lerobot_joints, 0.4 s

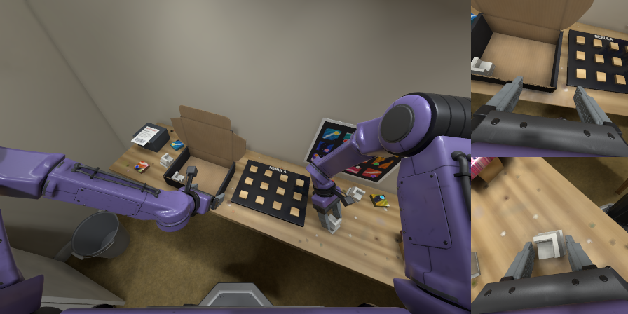R joints 120 7 0 100 130 62 151, 378 -349 27, -47 -34 -82, -59 81 0, 58. L joints 116 40 41 138 10 61 87, 439 95 116, 63 -26 -73, -38 -92 0, 94. Torso joints 769. Base. Head 0 50. Camera 127 0 680, 64 0 -77, 0 -100 0
{"right_j1.pos": 119.9, "right_j2.pos": 7.3, "right_j3.pos": 0.1, "right_j4.pos": 100.1, "right_j5.pos": 129.8, "right_j6.pos": 62.1, "right_j7.pos": 150.5, "right_grip.pos": 62, "left_j1.pos": 116.3, "left_j2.pos": 40.3, "left_j3.pos": 40.7, "left_j4.pos": 138.1, "left_j5.pos": 9.6, "left_j6.pos": 60.7, "left_j7.pos": 87.3, "left_grip.pos": 100, "t1.pos": 768.6, "forward.pos": 0.0, "left.pos": 0.0, "turn_left.pos": 0.0, "pan.pos": -0.1, "tilt.pos": 50.0}

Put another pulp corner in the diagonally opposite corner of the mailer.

{"right_j1.pos": 119.5, "right_j2.pos": 7.3, "right_j3.pos": 0.0, "right_j4.pos": 100.2, "right_j5.pos": 129.6, "right_j6.pos": 61.3, "right_j7.pos": 150.9, "right_grip.pos": 62, "left_j1.pos": 116.3, "left_j2.pos": 40.3, "left_j3.pos": 40.7, "left_j4.pos": 138.1, "left_j5.pos": 9.6, "left_j6.pos": 60.7, "left_j7.pos": 87.3, "left_grip.pos": 100, "t1.pos": 768.6, "forward.pos": 0.0, "left.pos": 0.0, "turn_left.pos": 0.0, "pan.pos": -0.1, "tilt.pos": 50.0}
